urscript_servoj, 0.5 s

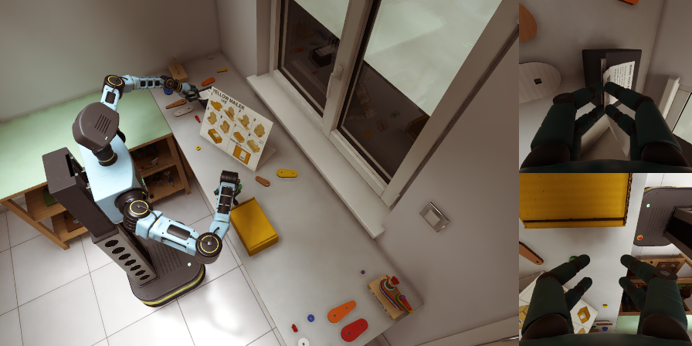R joints 68 54 -77 111 85 -76 -125, 441 -144 876, 0 27 -96, -100 1 0, 40, tips 19 -29 131, 19 28 131, -19 28 131, -19 -28 131. L joints 91 75 -120 67 -59 22 -24, 578 582 850, 67 2 -74, 74 3 67, 0, tips 18 6 131, 19 -6 130, -19 -6 130, -19 6 130. Torso joints 673. Base. Camera 206 -898 2197, 27 49 -83, 88 -48 0
servoj([1.1887, 0.9399, -1.3515, 1.9359, 1.4868, -1.3329, -2.1815]) # right
rq_move(163) # right
set_thumb([0.019, -0.029, 0.131]) # right
set_index([0.019, 0.028, 0.131]) # right
set_middle([-0.019, 0.028, 0.131]) # right
set_ring([-0.019, -0.028, 0.131]) # right
servoj([1.5832, 1.3118, -2.0997, 1.1647, -1.0336, 0.3854, -0.4167]) # left
rq_move(255) # left
set_thumb([0.018, 0.006, 0.131]) # left
set_index([0.019, -0.006, 0.130]) # left
set_middle([-0.019, -0.006, 0.130]) # left
set_ring([-0.019, 0.006, 0.130]) # left
set_torso([0.673])
set_base([0.000, 0.000, 0.0000])

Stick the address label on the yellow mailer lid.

rq_move(162) # right
set_index([0.019, 0.029, 0.130]) # right
servoj([1.7981, 1.4170, -2.0850, 1.2847, -1.2942, 0.5771, -0.2220]) # left
set_thumb([0.018, -0.007, 0.124]) # left
set_index([0.019, 0.008, 0.122]) # left
set_middle([-0.019, 0.009, 0.122]) # left
set_ring([-0.019, -0.007, 0.123]) # left
set_base([0.000, 0.000, 0.0002])
